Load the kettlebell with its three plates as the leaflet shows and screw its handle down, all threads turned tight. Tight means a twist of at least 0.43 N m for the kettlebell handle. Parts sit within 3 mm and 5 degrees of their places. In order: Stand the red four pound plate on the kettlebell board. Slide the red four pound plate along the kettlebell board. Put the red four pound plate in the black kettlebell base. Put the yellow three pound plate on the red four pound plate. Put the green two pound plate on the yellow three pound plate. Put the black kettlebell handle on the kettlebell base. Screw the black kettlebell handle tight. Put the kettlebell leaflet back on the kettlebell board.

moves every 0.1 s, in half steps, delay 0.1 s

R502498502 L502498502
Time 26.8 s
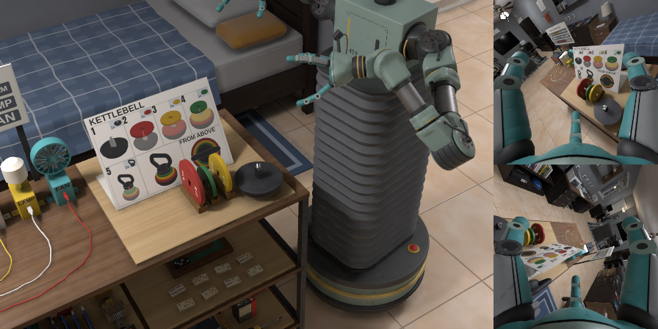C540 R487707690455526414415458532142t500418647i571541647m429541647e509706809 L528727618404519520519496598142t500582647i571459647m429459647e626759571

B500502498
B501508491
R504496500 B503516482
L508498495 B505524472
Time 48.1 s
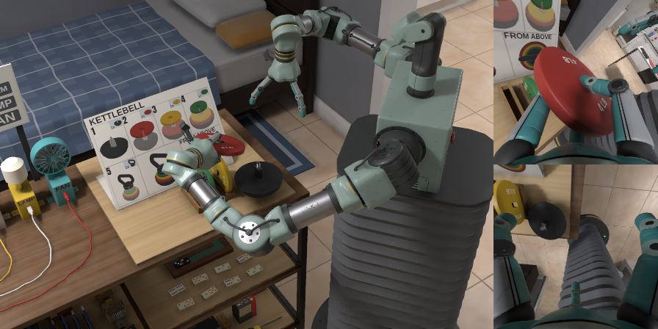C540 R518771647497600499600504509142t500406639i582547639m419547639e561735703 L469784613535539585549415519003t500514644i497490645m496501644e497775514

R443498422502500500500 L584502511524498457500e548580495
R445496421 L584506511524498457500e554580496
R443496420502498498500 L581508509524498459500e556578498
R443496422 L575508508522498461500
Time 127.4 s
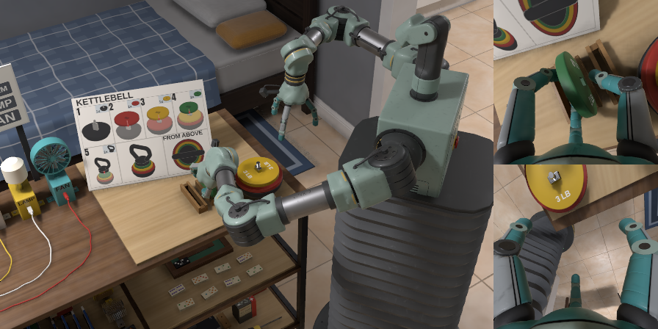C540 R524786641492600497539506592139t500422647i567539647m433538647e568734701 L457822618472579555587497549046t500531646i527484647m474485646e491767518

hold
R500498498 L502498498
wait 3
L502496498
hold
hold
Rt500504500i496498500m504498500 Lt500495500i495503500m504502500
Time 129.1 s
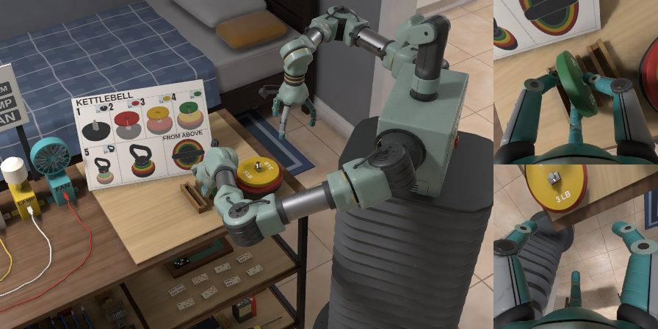C540 R524786641492600497539506592118t500431648i557533648m443533648e567734701 L456822618472579555587497549025t500520646i517490647m482489646e491767518

Rm492505498 Lt500495500i495503499m504502500
Li495503499m504502500
Li495503500m504503500
Rt500499500 Lt500501500m504503500
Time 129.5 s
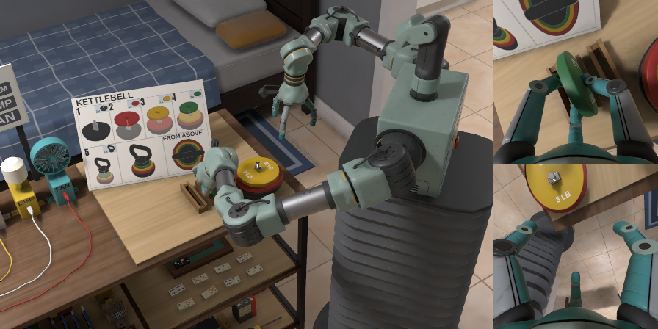C540 R524786641492600497539506592124t500429647i560535647m440535647e567734701 L456822618472579555587497549016t500516647i513492647m486491646e491767518

Li495504500m504503500
Li494504499m505503500
R502498500 Li499502499m505503500
Lm505503500
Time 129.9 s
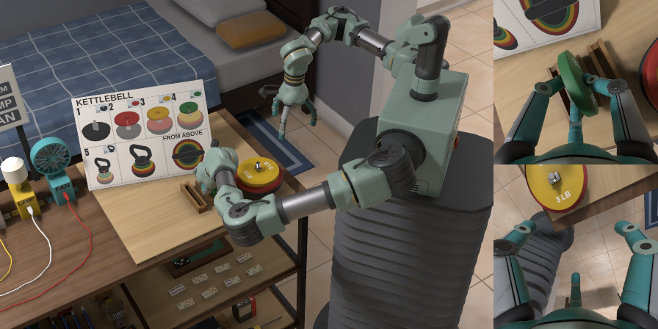C540 R524786641492600497539506592127t500428647i562536647m438536647e567734701 L456822618472579555587497549010t500518647i508494648m490494647e491767517

Lm505504499
Lt500493497i491507495m508506495
Lt500481490i477515483m520513483
Lt500472483i467520470m530519470
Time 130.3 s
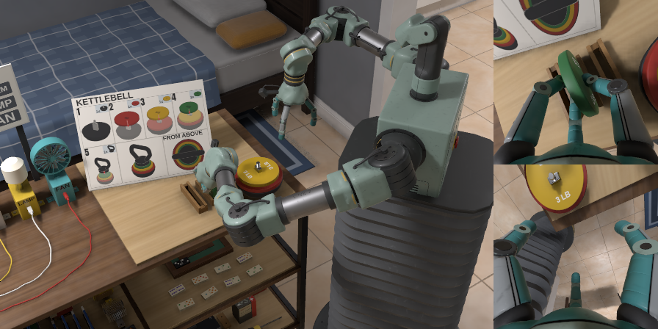C540 R524786641492600497539506592127t500428647i562536647m438536647e567734701 L456822618472579555587497549006t500517647i507495647m495496647e491767518

Lt500471482i466521467m531519468
L506490499t500473483
L506484499t500474483
L506472499
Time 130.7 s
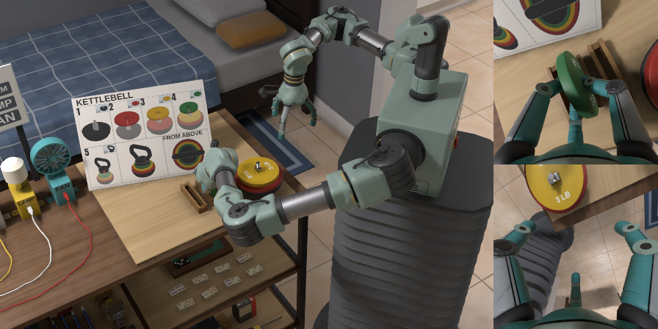C540 R524786641492600497539506592127t500428647i562536647m438536647e567734701 L456823618471579555587498549001t500513645i505495646m496497645e491767518

L504454500
L502432500504502496500i468521468
L500414498509502489500
L495398494514502482500
